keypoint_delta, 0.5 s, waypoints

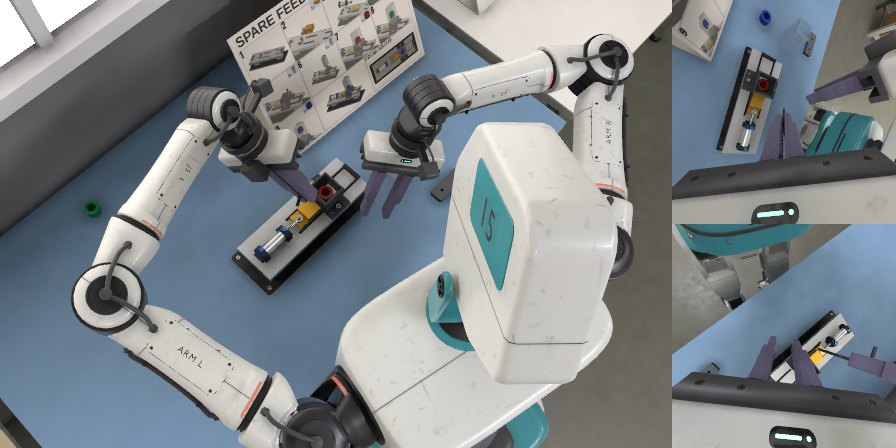R 116 1047 464, -21 94 -27, -98 -22 1, 30. L -8 1009 473, 51 85 -10, 83 -52 -21, 4. Base. Camera 1197, 4 92 38, 100 -4 0

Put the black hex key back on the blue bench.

R478481468500508539506505506 L445528471553441484569446480 B500500500
